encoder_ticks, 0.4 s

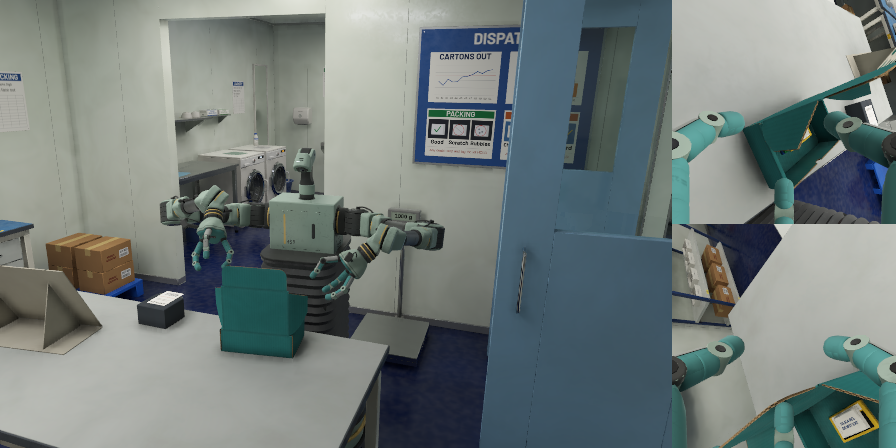R joints 101 38 -77 103 -138 88 28, 637 -128 1106, 71 25 -66, -65 -13 -75, 73, tips 0 -45 147, 38 23 147, -39 23 147. L joints 97 59 -85 92 -74 64 -64, 586 217 1044, 35 -72 -60, 12 -60 79, 74, tips 0 45 147, 39 -23 147, -39 -22 147. Torso joints 281. Base. Camera 1946 565 1619, -94 -22 -26, -23 97 1
3202,2481,1175,3218,474,3049,2362,73,0,-45,147,38,23,147,-39,23,147,3147,2715,1083,3090,1205,2782,1322,74,0,45,147,39,-23,147,-39,-22,147,281,0,0,2048

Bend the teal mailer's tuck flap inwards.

3335,2234,1010,3128,333,3157,2621,73,0,-45,147,38,23,147,-38,22,147,3091,2762,1132,3142,1252,2783,1039,74,0,45,147,38,-23,147,-40,-22,147,281,0,0,2048
